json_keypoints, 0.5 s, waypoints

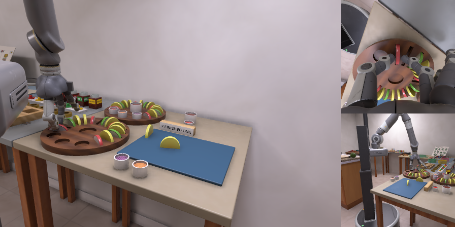R 488 -115 50, 8 -2 -100, 95 -29 9, 16, tips 0 -21 176, 30 120 160, 0 19 178, -30 122 160. Base. Camera -326 -196 333, 88 -38 -29, -38 -92 7
{"arm": {"points": [477.9, -112.3, 169.4, 470.6, -109.9, 48.2, 505.2, -120.5, 51.4], "thumb": [0.0, -20.9, 176.4], "index": [30.3, 120.3, 160.3], "middle": [0.0, 18.7, 178.2], "ring": [-30.3, 121.6, 159.9]}, "base": [0.0, 0.0, 0.000]}

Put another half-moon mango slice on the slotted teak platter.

{"arm": {"points": [470.7, -123.1, 207.1, 463.5, -120.6, 85.9, 498.3, -131.6, 89.2], "thumb": [0.0, -21.0, 176.3], "index": [30.3, 123.6, 157.7], "middle": [0.0, 18.9, 177.9], "ring": [-30.3, 125.9, 156.4]}}
